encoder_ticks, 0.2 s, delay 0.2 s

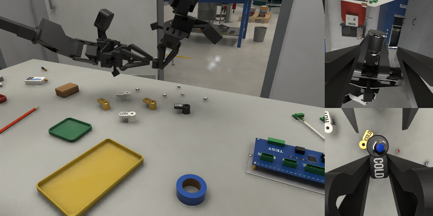R joints 33 33 62 16 76 110, 486 -125 124, -2 31 -95, 98 18 4, 16. L joints 43 45 73 118 41 -124, 482 -79 135, 20 -98 -9, 97 21 -9, 44. Camera -77 -329 331, 81 30 -50, 34 -94 0
2427,2428,2751,2229,2913,3297,16,2532,2564,2883,3388,2520,638,44

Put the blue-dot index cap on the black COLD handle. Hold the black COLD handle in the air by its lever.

2427,2428,2752,2229,2913,3297,6,2532,2567,2885,3396,2521,1126,44
